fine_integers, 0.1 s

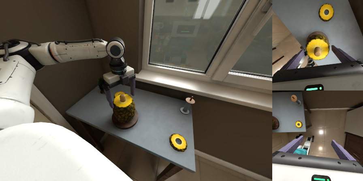R 402 -282 413, 0 0 -100, 0 -100 0, 128. L 395 292 173, 0 0 -100, 96 -28 0, 125. Base. Head 33 40. Camera 142 46 523, 65 41 -64, 54 -84 0
40239,-28220,41330,-31399,19,8,12800,39464,29250,17266,-25144,-18800,-3,12507,0,0,0,5676,6994

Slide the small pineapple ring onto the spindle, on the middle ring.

40233,-28228,41331,-31398,19,7,12800,39504,29225,20223,-25131,-18785,1,12507,-3,0,0,5667,6994
